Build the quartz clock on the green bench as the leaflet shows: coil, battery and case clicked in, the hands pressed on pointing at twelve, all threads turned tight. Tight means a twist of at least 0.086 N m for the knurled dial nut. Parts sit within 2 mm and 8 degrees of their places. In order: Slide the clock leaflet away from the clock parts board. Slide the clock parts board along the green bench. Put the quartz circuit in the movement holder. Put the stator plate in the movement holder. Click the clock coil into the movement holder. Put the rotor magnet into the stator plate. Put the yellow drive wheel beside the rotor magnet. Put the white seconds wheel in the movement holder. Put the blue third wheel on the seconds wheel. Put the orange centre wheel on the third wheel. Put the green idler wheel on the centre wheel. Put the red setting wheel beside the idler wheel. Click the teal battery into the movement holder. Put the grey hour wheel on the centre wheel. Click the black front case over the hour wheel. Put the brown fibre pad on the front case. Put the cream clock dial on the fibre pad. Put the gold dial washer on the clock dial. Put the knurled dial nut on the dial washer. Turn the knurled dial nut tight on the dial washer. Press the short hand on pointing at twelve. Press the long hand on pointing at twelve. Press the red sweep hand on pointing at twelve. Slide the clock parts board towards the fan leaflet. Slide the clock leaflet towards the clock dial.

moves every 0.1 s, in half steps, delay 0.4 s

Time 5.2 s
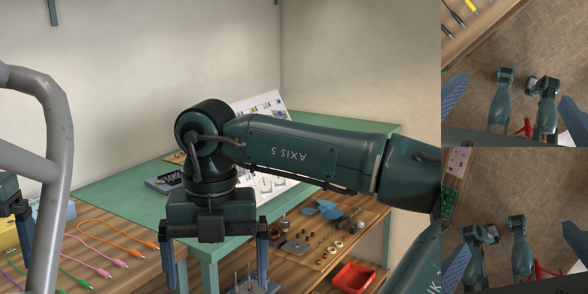C518 R494593379500600500600500498110e561550344 L417586385501600500600499498110e349541353

hold
R500498500 L500498500
R500490500e500490500 L500490500e500490500
R500478500e500476500 L500478500e500476500
R500466500e500466500 L500468500e500466500
R500460500e500460500 L500460500e500462500
R500452500e498456500 L500450500e502458500
R500450500e498456500 L500448500e502456500
R500454500e500458500 L500454500e500456500
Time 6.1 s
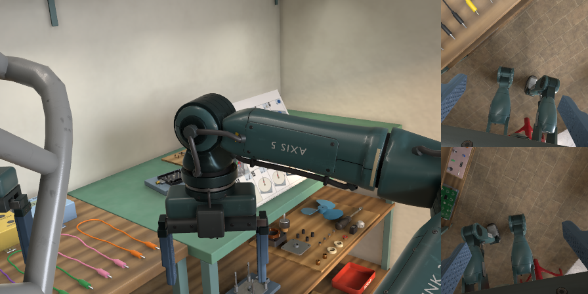C518 R495590379500600500600500498110e561547344 L417583385501600500600499498110e349539353

R500456500e500458500 L500458500e500456500
R500458500e500458500 L500458500e500458500
R500462500e500460500 L500460500e500460500
R500460500e500460500 L500460500e500460500
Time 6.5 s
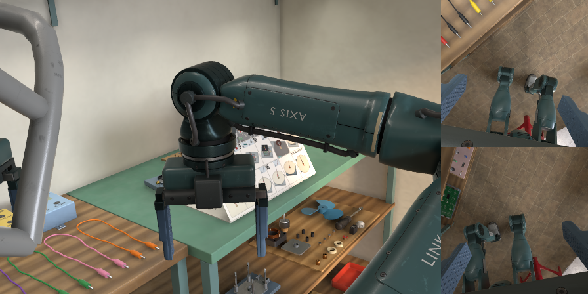C518 R495581379500600500600500498110e560538344 L417574385501600500600499498110e350530353

R500460500e500460500 L500462500e500460500
R500460500e500460500 L500460500e500460500
R500462500e500460500 L500462500e500460500
R500460500e500460500 L500460500e500460500
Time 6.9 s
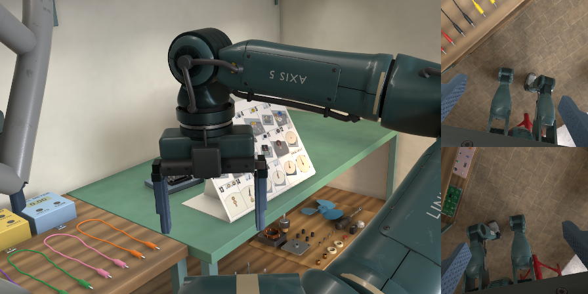C518 R495571379500600500600500498110e560529344 L417563385501600500600499498110e350521353

R500460500e500460500 L500460500e500460500
R500460500e500460500 L500460500e500460500
R500462500e500460500 L500460500e500460500
R500460500e500460500 L500460500e500460500
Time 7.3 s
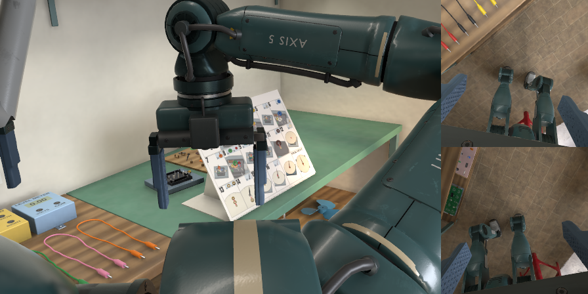C518 R495563379500600500600500498110e560520344 L417556385501600500600499498110e350512353

R500460500e500460500 L500460500e500460500
R500462500e500460500 L500462500e500460500
R500462500e500460500 L500462500e500460500
R500464500e500462500 L500464500e500462500
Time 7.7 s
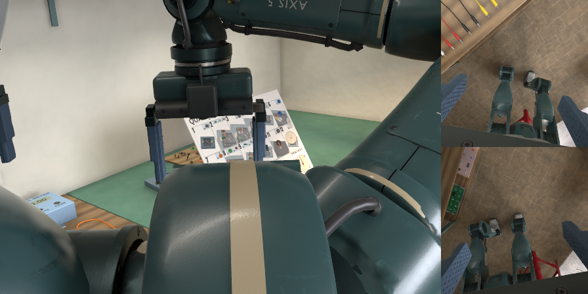C518 R495553379500600500600500498110e560511344 L417546385501600500600499498110e350503353

R500472500e502466502 L500472500e498466502
R500484500e502478502 L500484500e498478502
hold
hold
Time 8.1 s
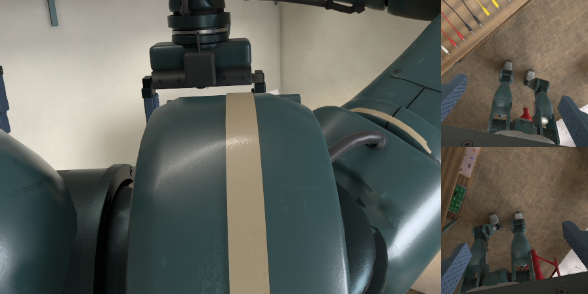C518 R495544379500600500600500498110e560502344 L417537385501600500600499498110e350494353

hold
hold
hold
hold
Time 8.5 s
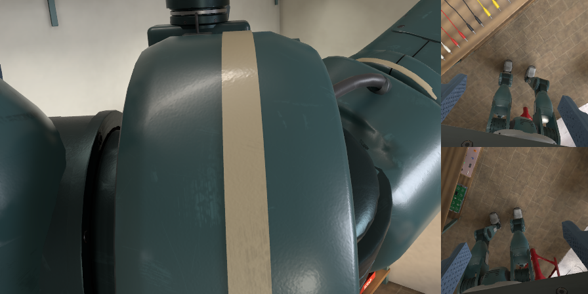C518 R494540379500600500600500498110e561497345 L417533385501600500600499498110e349489353

B501499501
B502496503
B503494505
B505492507
B506489508
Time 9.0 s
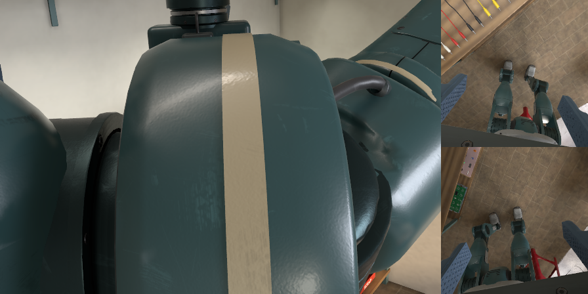C518 R495540379500600500600500498110e561497345 L417533385501600500600499498110e349489353

B507487510
B508485512
B510483513
B511481515
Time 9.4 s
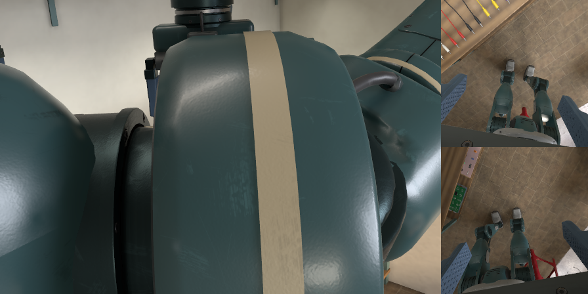C518 R496540381500600500600500500110e562497347 L418533386501600500600499499110e351489353

B512480517
B513478518
B514476519
B515474521
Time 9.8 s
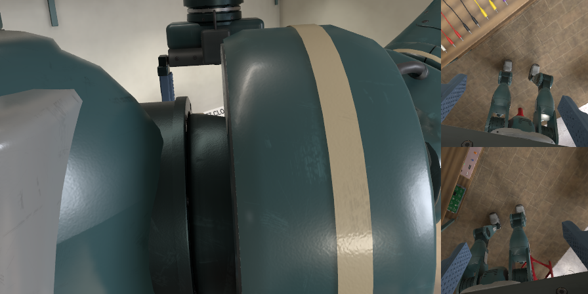C518 R499540386500600500600500503110e567497355 L421533388501600500600499502110e355489353

B516472522
B517470523
B518469525
B519468526
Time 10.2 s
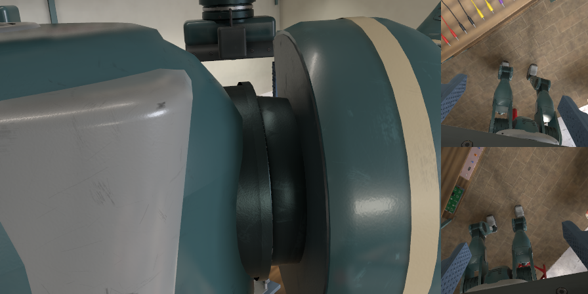C518 R503540395500600500600500509110e572497367 L425533393501600500600499509110e361489353

B519467527
B520465528
B521464529
B522464529
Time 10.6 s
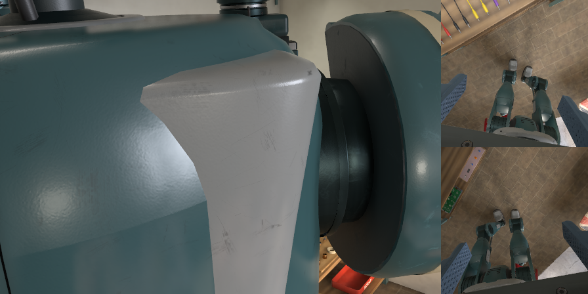C518 R508540405500600500599500515110e579497382 L430533397501600500599499515110e370489354

B522463530
B522462530
B522461531
B523461531
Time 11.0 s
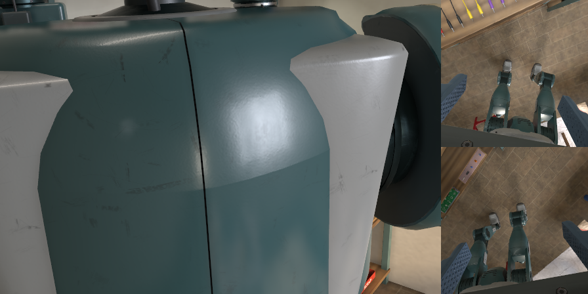C518 R514540420500600500597500525110e586497402 L437533405501600500597499525110e379489356

B524461532
B523461532
B523461532
B523460532
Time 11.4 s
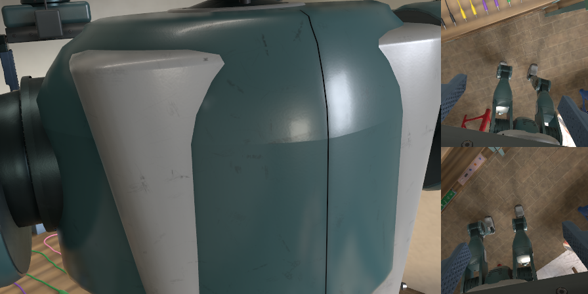C518 R518540435500600500594500534110e591497424 L443533413501600500594499533110e390489358

B523460531
B523461531
B523462531
B523463531
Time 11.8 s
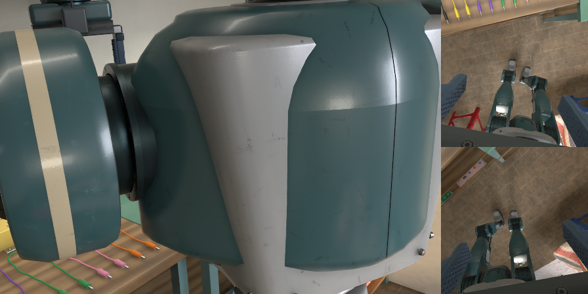C518 R520540451500600500590500543110e594497447 L448533422501600500591499543110e400489362

B522463530
B521463529
B520464528
B520466528
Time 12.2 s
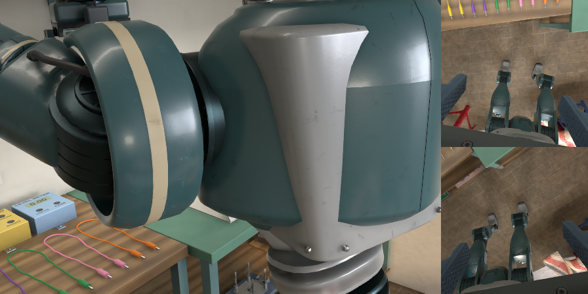C518 R521540465500600500587500550110e595497470 L451533430501600500587499550110e410489368

B520467527
B519468526
B518469524
B517471523
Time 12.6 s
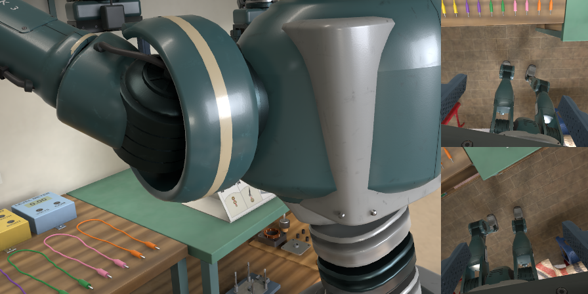C518 R521540482500600500581500559110e594497492 L455533440501600500581499558110e419489373

B516473522
B515475521
B513476519
B512477518
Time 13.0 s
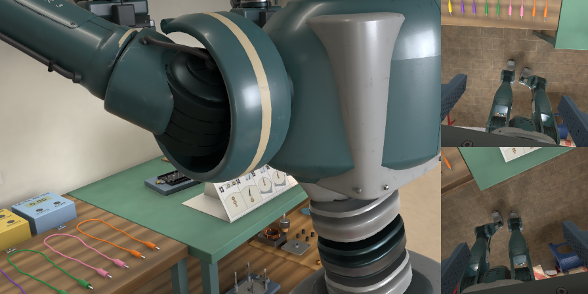C518 R519540495500600500576500565110e592497511 L457533448501600500576499564110e427489379

B512479516
B511482515
B509484513
B508486511
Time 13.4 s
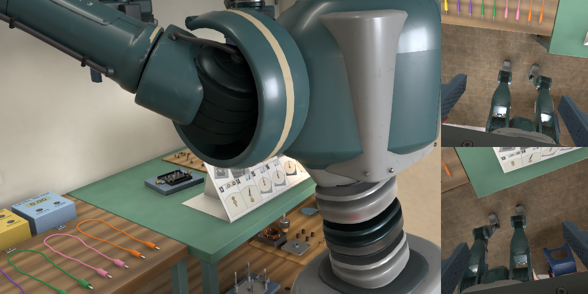C518 R517540505500600500572500569110e588497526 L458533455501600500572499569110e432489383

B507488509
B506490508
B504492506
B503494505
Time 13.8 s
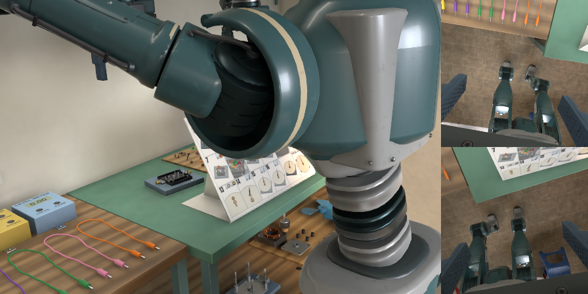C518 R515540512500600500569500572110e586497537 L458533459501600500570499572110e436489387

hold
hold
B500499501
B499496503
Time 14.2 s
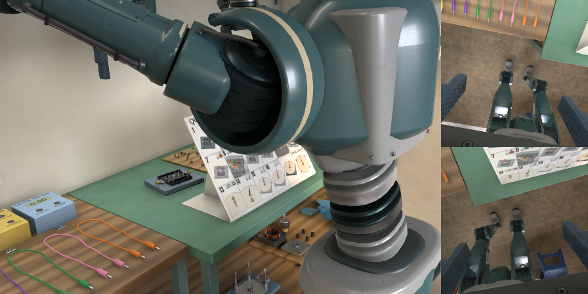C518 R514540516500600500567500574110e584497543 L458533462501600500568499574110e438489389

B498494504
B497492505
B497490507
B496488509
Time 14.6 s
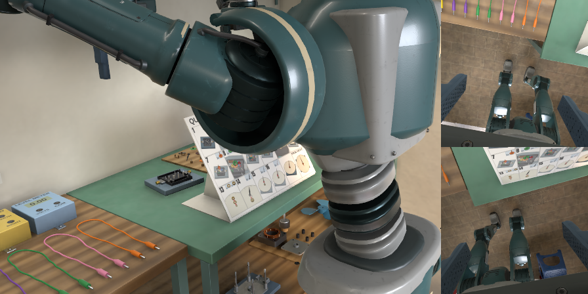C518 R514540516500600500567500574110e584497544 L458533462501600501567499574110e439489390

B496486510
B495484512
B494482513
B493480514
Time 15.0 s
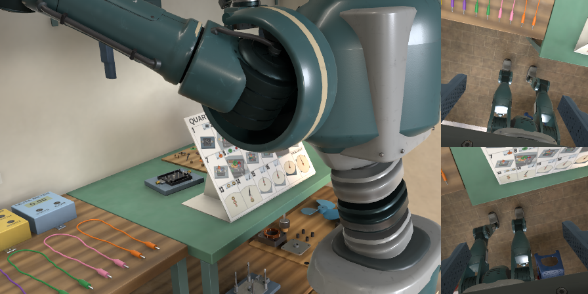C518 R516540518500600500566500575110e585497546 L461533462501600501566499575110e442489389

B493478516
B493477517
B492475518
B492473519
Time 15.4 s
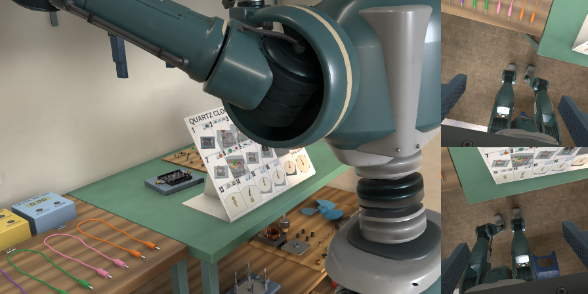C518 R519540520500600500563500578110e586497551 L466533462501600501563499578110e450489389

B491472521
B491471522
B490469523
B490467523
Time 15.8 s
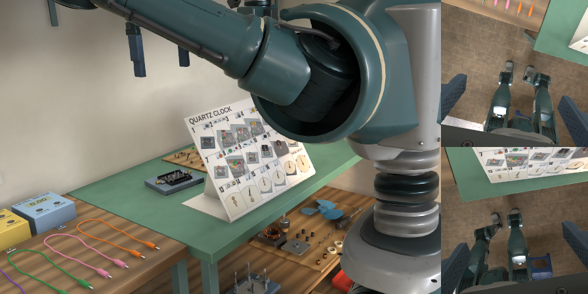C518 R523540523500600500559500581110e589497558 L473533463501600501559499580110e461489389

B489466524
B489465525
B489464526
B489463527
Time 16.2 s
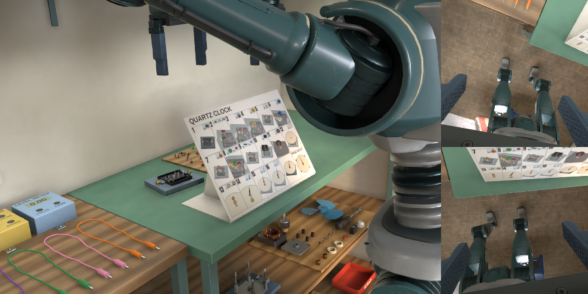C518 R528540528500600500554500584110e591497566 L482533464501600501554499584110e475489390

B488462528
B488461528
B488461528
B488460529
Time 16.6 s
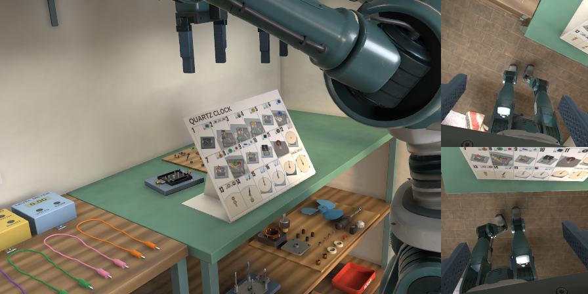C518 R534540534500600500546500589110e594497577 L494533468501600501546499589110e491489392

B488460529
B487459529
B487459529
B488459530
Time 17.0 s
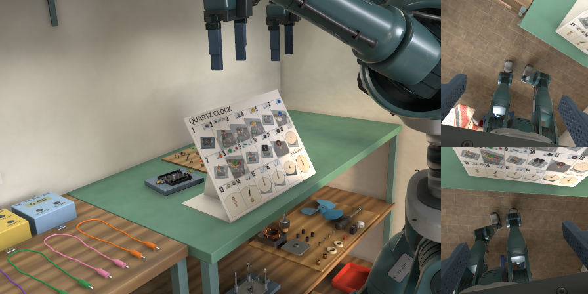C518 R539540541500600500539500592110e596497589 L504533471501600501540499592110e509489396

B488460530
B487460530
B487460529
B488460528
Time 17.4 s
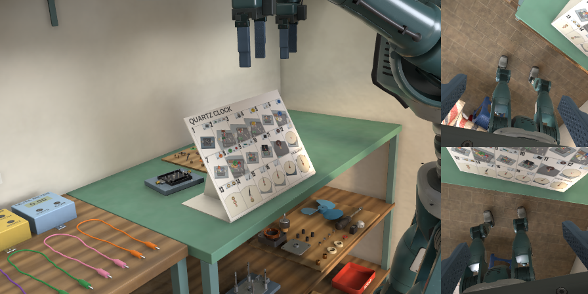C518 R545540550500600500530500595110e596497602 L517533477500600501530499595110e527489402

B488461528
B488461528
B488462528
B489463527
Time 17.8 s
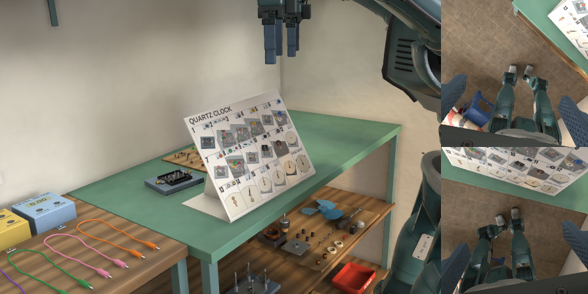C518 R549540558500600500521500598110e596497615 L528533483500600501521499598110e545489409

B489464526
B489465525
B489466525
B490467524
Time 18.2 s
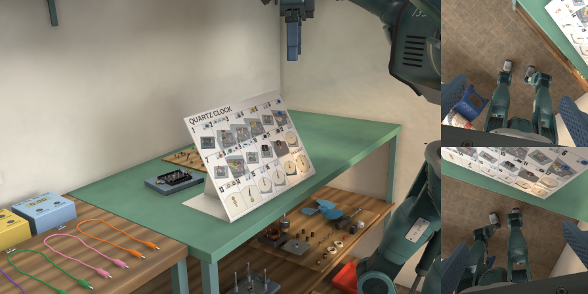C518 R552540565500600500514500599110e594497627 L537533489500600501514499599110e561489418

B490468523
B491470522
B491472520
B492473519
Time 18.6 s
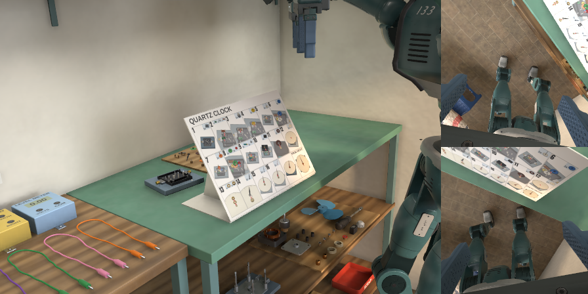C518 R555540574500600500505500600110e592497638 L546533496500600501505499600110e575489427

B492475518
B492477517
B493478516
B494480515
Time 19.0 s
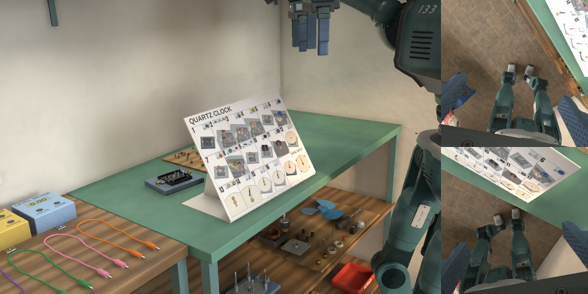C518 R557540581500600500499500600110e589497647 L553533503500600501499499600110e587489435

B494482513
B495484511
B495486510
B496488509
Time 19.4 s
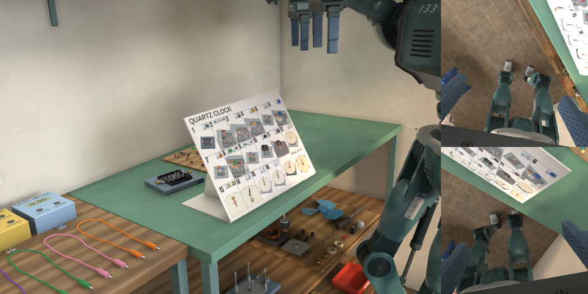C518 R558540586500600500493500600110e586497654 L558533508500600501494499600110e595489443

B497490508
B498492506
B498494504
B498496502
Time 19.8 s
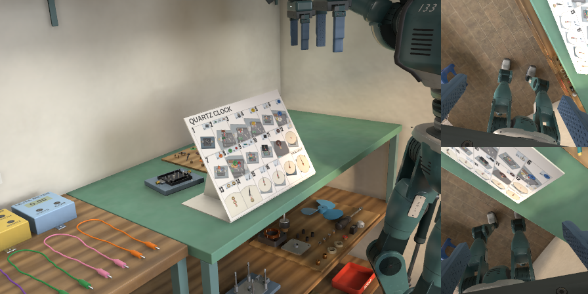C518 R558540590500600500490500600110e584497659 L561533512500600501490499600110e601489448

hold
hold
hold
hold
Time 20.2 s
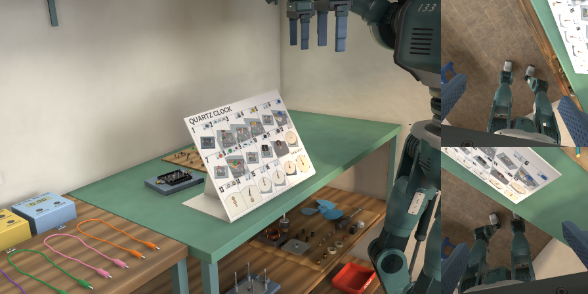C518 R558540591500600500488500599110e583497661 L563533513500600501489499599110e604489451

hold
E499501
E484506
E456517
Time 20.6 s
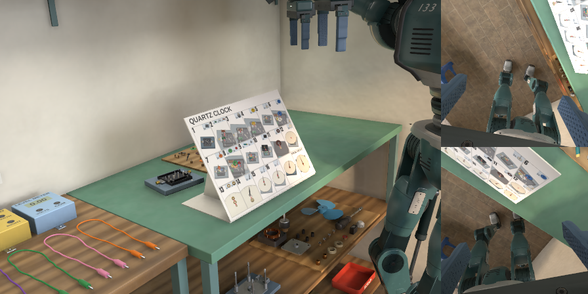C518 R558540591500600500488500599110e583497662 L563533514500600501489499599110e604489451

E422531
E394542
E380548
E383546
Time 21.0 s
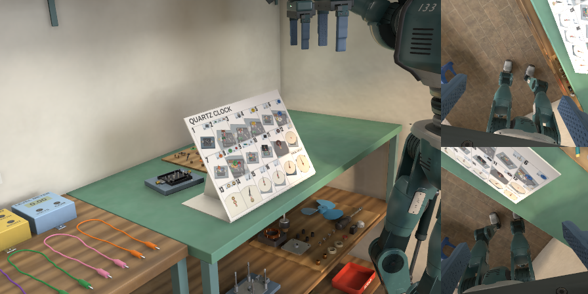C518 R558540592500600500488500599110e583497662 L563533514500600501489499599110e604489451

E405538
E440524
hold
hold
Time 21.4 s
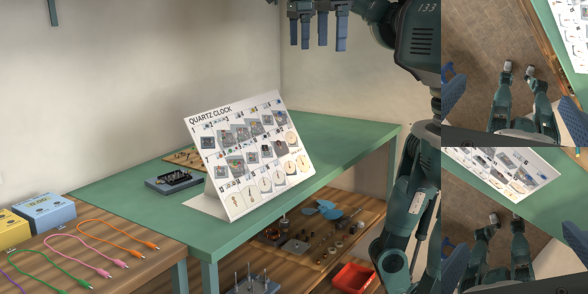C518 R558540592500600500488500599110e583497662 L563533514500600501489499599110e604489451

hold
hold
hold
hold
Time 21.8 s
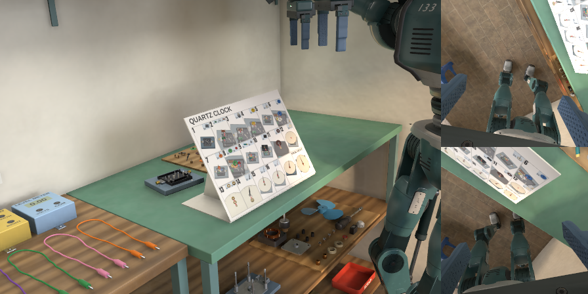C518 R558540592500600500488500599110e583497662 L563533514500600501489499599110e604489451

hold
R500500497
R502502493496502498500
R505504485490506495500
R506506478486510491500
R507508469482512489500
R510506461478514488500e499506501
R512504451472520485500
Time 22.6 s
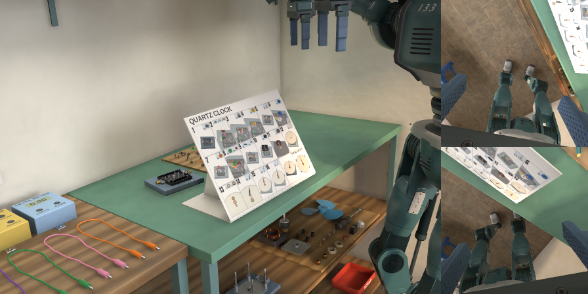C518 R559540591501600499489501599110e583498662 L563533514500600501489499599110e604489451

R512502445467524479500
R512498440464528473500
R506488434461534470500e496518504
R502480429460538466500e497518506
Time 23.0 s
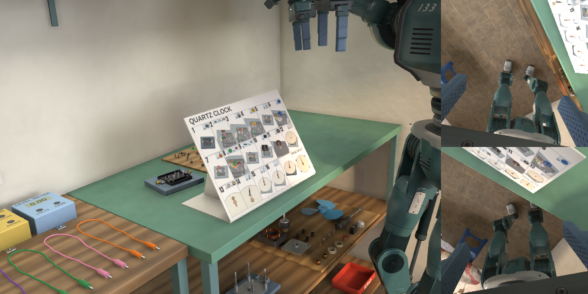C518 R560542584508599485498515599110e582499662 L563533514500600501489499599110e604489451

R497472429457542460500e497522506
R488466432456546456500e498528510
R477458434455552449500e497530508
R461450441454556442500e498532510
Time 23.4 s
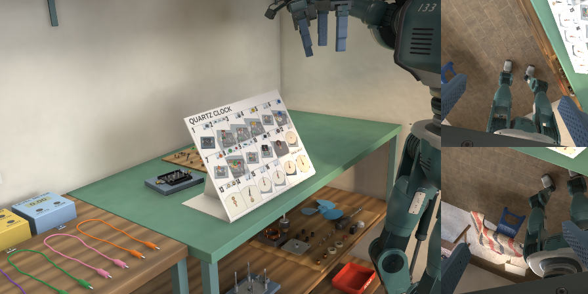C518 R563541571519588458524538589110e581504663 L563533514500600501489499599110e604489451

R442446450453558438500e498530507
R423446465453562432500e500534508
R404452480453564426500e501536510
R390462499453566423500
